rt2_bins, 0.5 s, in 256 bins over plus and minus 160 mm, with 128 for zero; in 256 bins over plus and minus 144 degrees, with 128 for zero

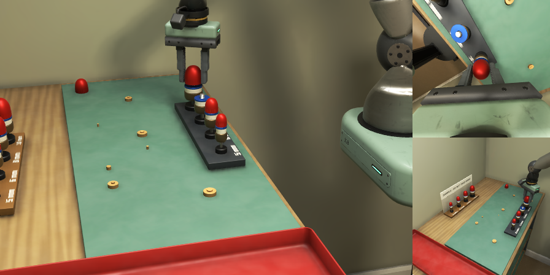R 440 -184 962, 0 0 -100, 89 -46 0, 38. Camera 738 1160 1435, -22 -89 -41, -97 24 -1

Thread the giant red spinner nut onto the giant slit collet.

0 128 128 128 128 128 74 190
